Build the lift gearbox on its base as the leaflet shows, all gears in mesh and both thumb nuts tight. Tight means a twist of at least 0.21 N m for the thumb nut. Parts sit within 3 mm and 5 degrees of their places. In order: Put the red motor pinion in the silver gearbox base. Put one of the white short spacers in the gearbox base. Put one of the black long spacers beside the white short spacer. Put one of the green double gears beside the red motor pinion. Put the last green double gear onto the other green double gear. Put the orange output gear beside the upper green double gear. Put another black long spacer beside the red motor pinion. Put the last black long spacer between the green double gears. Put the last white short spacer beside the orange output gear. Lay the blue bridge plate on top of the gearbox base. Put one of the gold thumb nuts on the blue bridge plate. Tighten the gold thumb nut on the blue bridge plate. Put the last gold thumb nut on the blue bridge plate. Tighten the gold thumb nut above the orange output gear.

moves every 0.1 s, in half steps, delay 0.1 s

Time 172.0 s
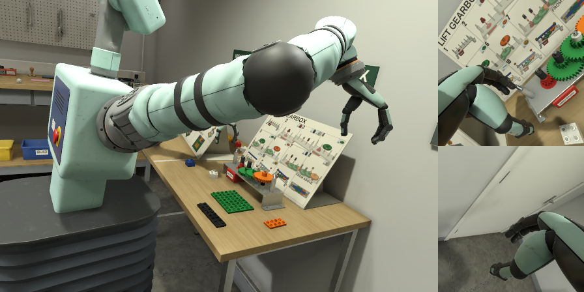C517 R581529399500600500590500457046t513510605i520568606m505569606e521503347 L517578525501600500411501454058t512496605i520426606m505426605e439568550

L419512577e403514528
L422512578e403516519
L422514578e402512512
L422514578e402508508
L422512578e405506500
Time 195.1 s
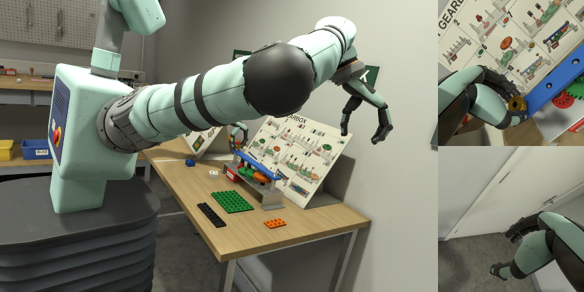C517 R581529399500600500590500457046t513510605i520568606m505569606e521503347 L532583529500600500412500452021t513479604i520446605m505446605e448568545

L497500499500522500500
L497498499500538500500
L497498499500550500500
L497498499500558500500
L498498501500560500500
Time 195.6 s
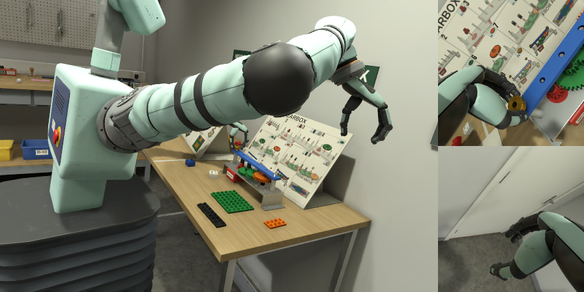C517 R581529399500600500590500457046t513510605i520568606m505569606e521503347 L532583528500600501403500478021t513479604i520446605m505446605e445569546

L498498501500558500500
L497498499500558500500e504502494
L497498499499554498500
L498498501499544498500
L498498501500528500500
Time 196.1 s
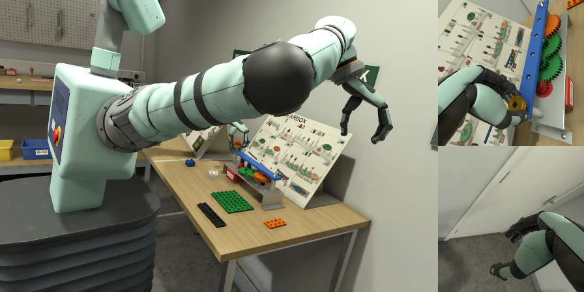C517 R581529399500600500590500457046t513510605i520568606m505569606e521503347 L532583528501600500406501533021t514480605i520446605m505446605e444569547

L497498499500512500500
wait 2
Lt499493499i499503499m500503499
Lt500501500i500501500m500501500
Li500499500m500499500
Lt500501500i500498500m500498500
Lt500501500i500497500m500497500
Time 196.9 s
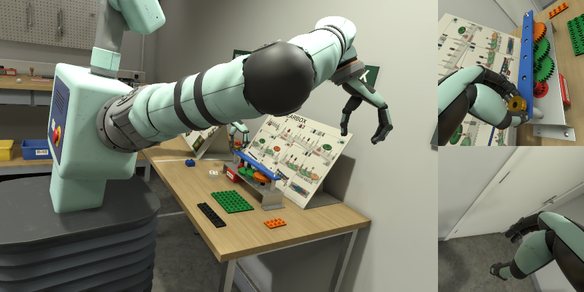C517 R581529399500600500590500457046t513510605i520568606m505569606e521503347 L532583528501600500411501545024t514482605i520445605m505446605e445568546

Lt500502500i500497500m500497500
Lt500504500i500497500m500496500
Lt500503500i500497500
Lt499500500i500497500m500497500
Lt499498500m500498500
L491496486500498500500
L480494463500494500500
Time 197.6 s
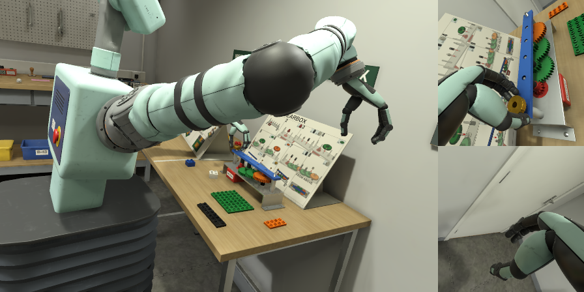C517 R581529399500600500590500457046t513510605i520568606m505569606e521503347 L532584528501600500411501545032t513484605i520440605m505440605e445568546

L492494460500490500500
L524496480500488500500
L540496515500490500500
L535498552500490500500
L513498567500488500500
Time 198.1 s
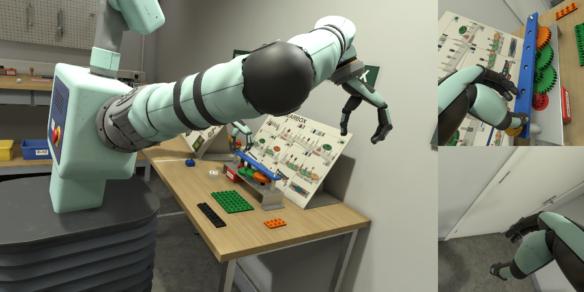C517 R581529399500600500590500457046t513510605i520568606m505569606e521503347 L535583523500600500407500537032t515484605i520440605m505439605e448568544

L485498567502488499500t490496500
R497496508500500500500 L465500552502490499500t484493500
L452502516500490500500t488492498
L451496476500490500500t495498499e466522512
R495496494 L462494438500490500500t498500500
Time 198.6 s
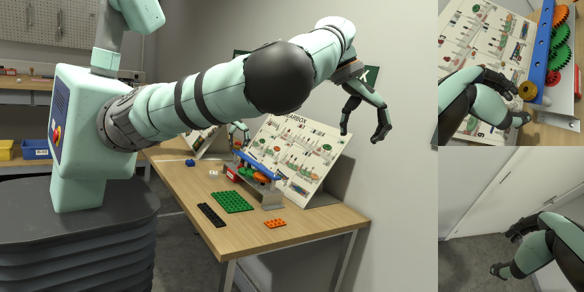C517 R581529400500600500590500457046t513510605i520568606m505569606e522503347 L531584535500600500403500526030t514482604i520440605m505439605e442568549

L486494423500490500500
L511494433500492500500i501513499
L530494466500492500500m501509498
L545498501498490501500i500501500m501502499
L543500535498488501500i500499500
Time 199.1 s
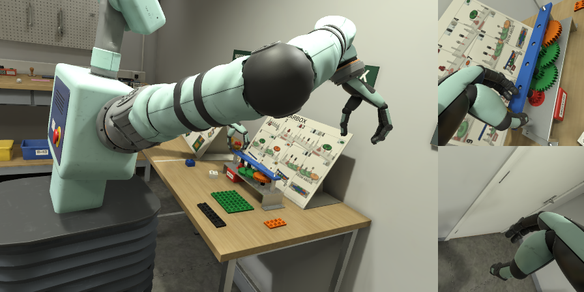C517 R580528398500600500590500457046t513510605i520568606m505569606e521503346 L531583521501600501401500516030t512482604i520440605m505439605e445569546

L526500565499488498500m500499500
L497498570501490497500
L467500562502490499500t487496500
L451500541502488499500t480494500
L450500506500490500500t487493499
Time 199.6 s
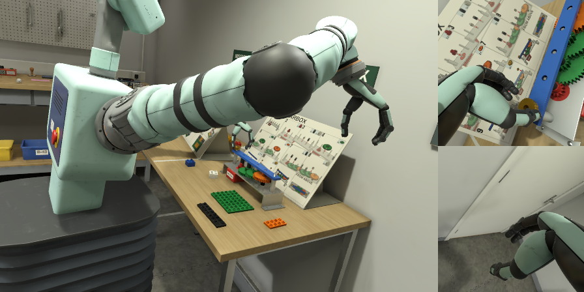C517 R581529398500600500590500457046t513510605i520568606m505569606e522503347 L534583533500600500400500504037t522488605i520439605m505439605e444568547

L461498468500490500500t497498499
L481496431500490500500t501500500e508512489
L507494420498492501500
L528494436498492501500i501513500m501503500
L538494473501490502500i500506500m501509499
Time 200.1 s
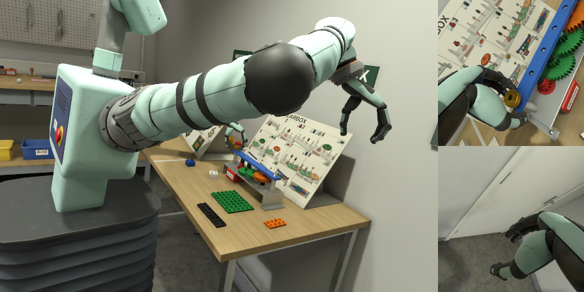C517 R581529400500600500590500457046t513510605i520568606m505569606e521503346 L529584525501600500400501493036t512482604i520435605m504431606e442570548

L543496513500490500500i500501500m501503500
L530500546499490498500
L506500570500490500500m500499500
L478496567502488499500
L456498552502488499500t490498500
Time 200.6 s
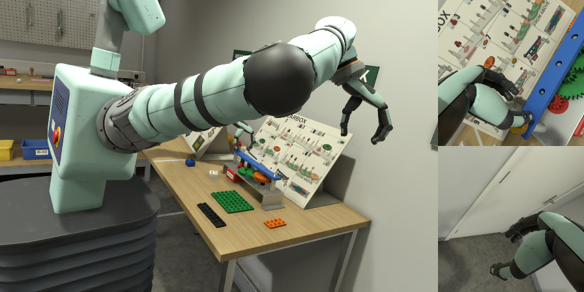C517 R581529399500600500590500457046t513510605i520568606m505569606e522503347 L537583528500600499401500483032t525484604i520439605m506439605e448567545

L446500527502490499500
L451500490500490500500t491494499
L471498456500490500500t496498500
L500496429500490500500t498500500
L525496425498490501500
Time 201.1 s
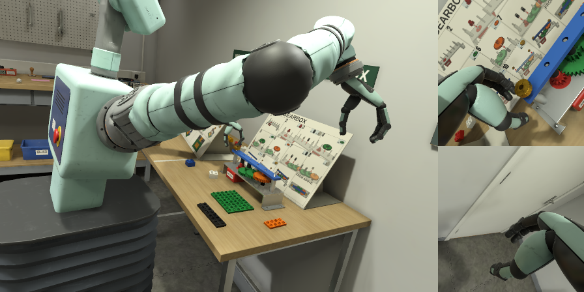C517 R581528400500600500590500457046t513510605i520568606m505569606e522503347 L527584532501600501404501472033t512482604i519435606m505439605e440569550

L541494446498492501500t501500500i501513499
L543494484500490500500t501500500i500505499m501509498
L537496523500490500500i500501500m501503500
L517498551500490500500
L489500571500488500500
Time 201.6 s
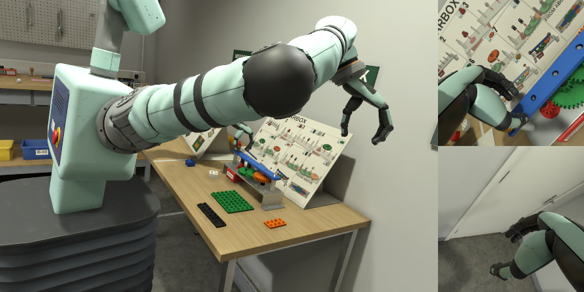C517 R581529398500600500590500457046t513510605i520568606m505569606e521503346 L537583524500600500407500462030t512482604i520440605m505439605e451566543

L464498561501488497500
L445498539502490499500t490497500
L450500525502492499500t486491500e469514514
L476500509t491493499
L494498501t496498500
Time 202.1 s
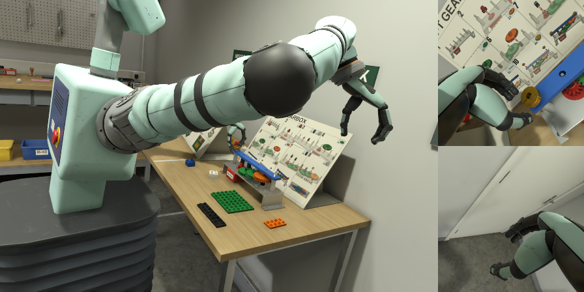C517 R581528399500600500590500457046t513510605i520568606m505569606e522503347 L529583535501600500412501453033t516484605i520439605m506439605e443568548

hold
Lt501500500
Lt501500500
hold
hold
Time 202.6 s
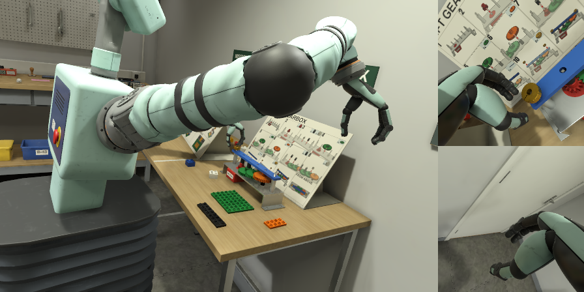C517 R581529399500600500590500457046t513510605i520568606m505569606e521503347 L529584535501600501412501453030t512482604i520439605m506439605e443568548

L496496500
L496496497
hold
hold
L485498483498500501500
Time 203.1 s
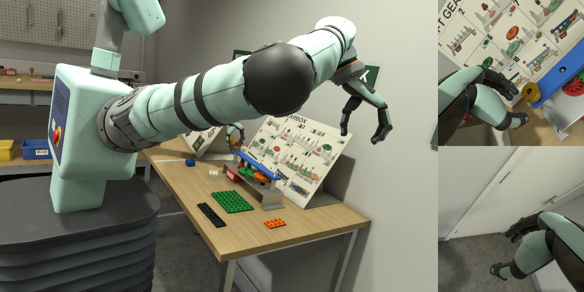C517 R581529399500600500590500457046t513510605i520568606m505569606e521503347 L528583535501600500412501453030t513482604i520439605m506439605e443568548

L478498462499500503500
L499496445
L524496434
L541498446i502512499
L547498469i500511499
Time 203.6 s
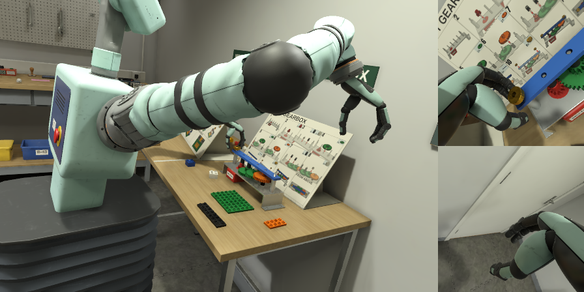C517 R581528401500600499590500457046t513510605i520568606m505569606e521503347 L529584526500600500413500451038t513482604i520431606m504431607e447568545

L539494508i500503500m500506498
L526496541i500499500m500501499
L498498563
L469500567
L451498547
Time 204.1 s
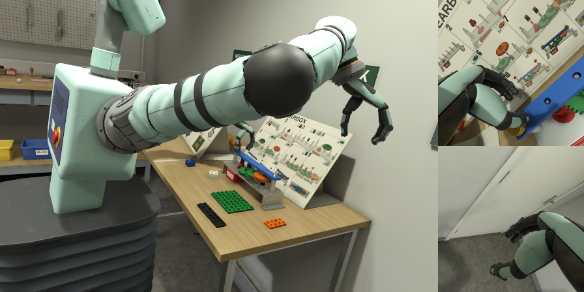C517 R581529399500600500590500457046t513510605i520568606m505569606e521503347 L537583529499600499412499453032t520483605i520440605m506439605e451566543

L443498524t487497500
L451498494t490492499
L468500464t495497499
L499498441t497499500
L527496430
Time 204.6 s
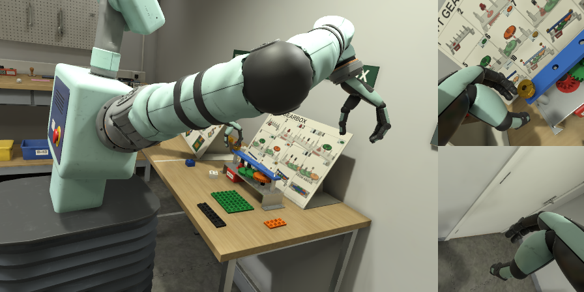C517 R581528400500600500590500457046t513510605i520568606m505569606e522503347 L526584532500600500412500452032t514483604i520438605m506439605e442568549

L544496442i502509500
L546496470i500510499m501508499
L537494509i500503500
L525496539i500501500
L497500561i500499500
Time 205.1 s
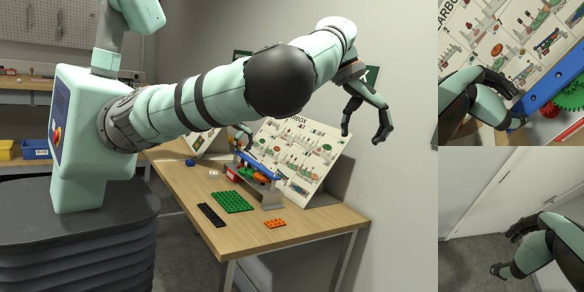C517 R581529398500600500590500457046t513510605i520568606m505569606e521503346 L537583523499600500412499452031t512483604i520440605m505439605e453566542

L471500566i500499500
L452498549m500499500
L445498528t486497500
L461498516t485491499
Lt495497499
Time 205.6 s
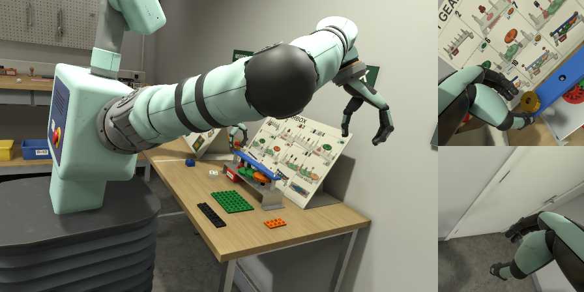C517 R581529399500600500590500457046t513510605i520568606m505569606e522503347 L530584534500600500412500452034t516485605i520439605m505439605e444567548

Lt499499500
hold
hold
hold
L483498482499500498500
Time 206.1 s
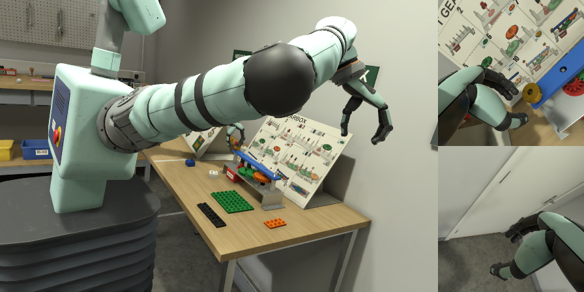C517 R581529399500600500590500457046t513510605i520568606m505569606e521503347 L529584535499600500412500453031t512482604i520439605m505439605e443567549

L476498458
L497498442
L524498434
L541498446i502512499
L547498469i500511499m501509499
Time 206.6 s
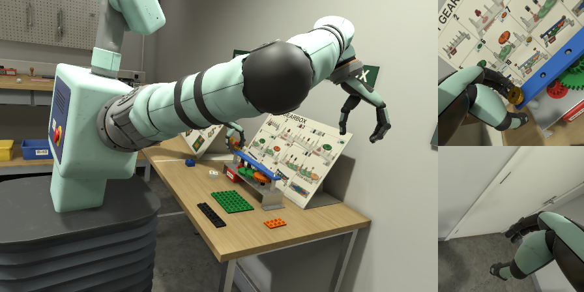C517 R581528401500600499590500457046t513510605i520568606m505569606e521503347 L529584526500600500413500452039t512482604i520431606m504430606e447567546

L540494510i500503500m501507499
L526496541i500500501m500502500
L496498563i500498500
L469498567
L451500547
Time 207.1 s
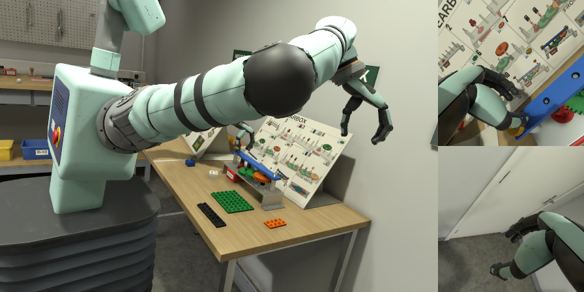C517 R581529399500600500590500457046t513510605i520568606m505569606e521503347 L537584529500600499412499453031t519483604i520440606m505440605e451565544

L443500524t486498500
L449500495t487492499
L468498464t496497500
L499496441t499499500
L527496430
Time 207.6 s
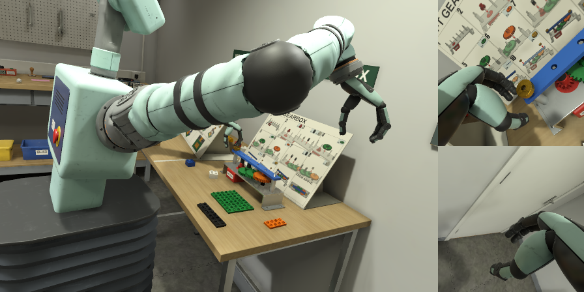C517 R580528400500600500590500457046t513510605i520568606m505569606e522503347 L526584532501600500412501452032t512482604i520437605m505439605e442568549

L543496449i502511500
L539496484i501511499
L502494537i500503500m501506499
L465496571i500499500m500501500
L458500546
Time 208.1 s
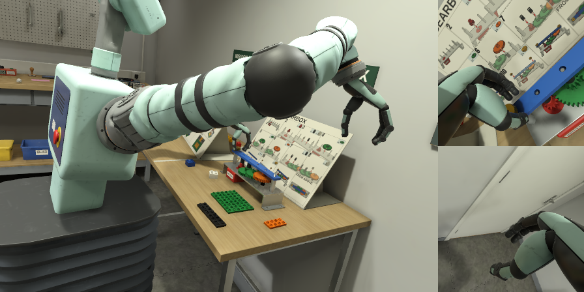C517 R581529398500600500590500457046t513510605i520568606m505569606e521503346 L533584526500600500412500453030t513482604i520441605m505439605e449566545

L471500498i500499500
L489498467
L504496456e520508482
L513496452
L517494457i501511499
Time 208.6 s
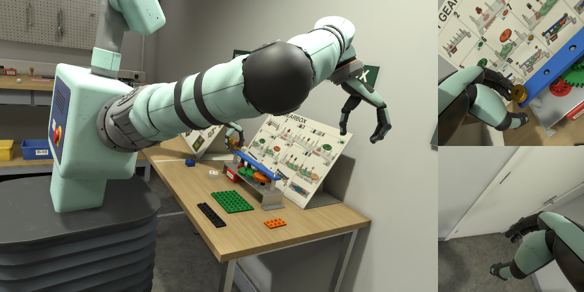C517 R581529400500600500590500457046t513510605i520568606m505569606e521503347 L528584529500600500412500452036t513482604i519430606m505438606e445568547

L523494474i500511499
L526496499i500504500m502510498
L507496519i500499500m501507498
L485498529m500502499
L484500523i500498500m500499500
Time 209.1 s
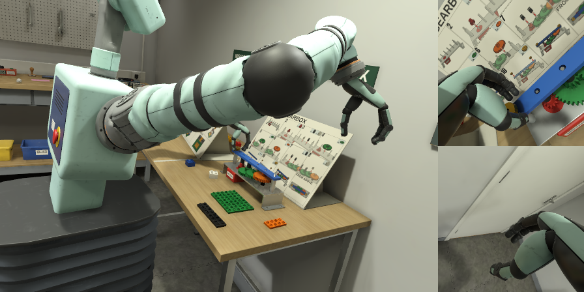C517 R581529398500600500590500457046t513510605i520568606m505569606e521503346 L533584525500600500412500453029t513482604i520441605m505440605e449567544

hold
hold
hold
hold
hold
